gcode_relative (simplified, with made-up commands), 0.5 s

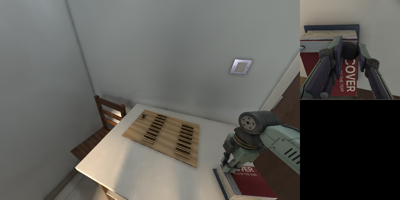R 542 -264 91, 0 0 -100, 100 10 0, 24. Base. Camera 244 18 552, 85 17 -50, 20 -98 0

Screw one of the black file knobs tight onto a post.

G91 G1 X-1.3 Y0.8 Z-0.2 A0.0 B-0.1 C-58.9 S20.2
